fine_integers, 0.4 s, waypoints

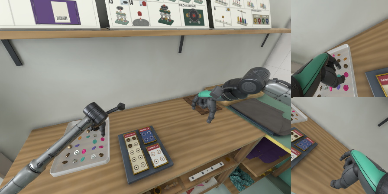R 491 -288 201, 0 -1 -100, 97 26 0, 49, tips 15 3 125, 15 91 125, 6 43 74, -10 40 66, -22 39 60. L 549 162 66, -1 -1 -100, -86 -52 1, 13, tips 15 -27 124, 15 -67 125, 6 -43 74, -10 -40 66, -21 -39 59. Base. Head -6 26. Camera 145 -10 521, 83 -9 -54, -10 -99 1
49053,-28815,20084,19065,24925,-105,4927,1529,285,12464,1488,9080,12507,633,4343,7391,-975,4000,6609,-2159,3875,5983,54851,16208,6584,27238,-15397,-124,1320,1501,-2688,12424,1533,-6695,12537,625,-4321,7383,-1014,-4000,6579,-2149,-3908,5948,0,0,0,-1047,4547

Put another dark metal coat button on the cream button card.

49051,-28790,20083,19067,24930,-109,4960,1532,273,12463,1493,9121,12503,635,4350,7328,-979,4035,6547,-2122,3922,5950,59953,24048,4993,30459,-7558,-49,1287,1506,-2621,12425,1516,-6661,12529,619,-4334,7408,-1019,-4002,6589,-2073,-3917,5975,1,6,-3,-1049,4549
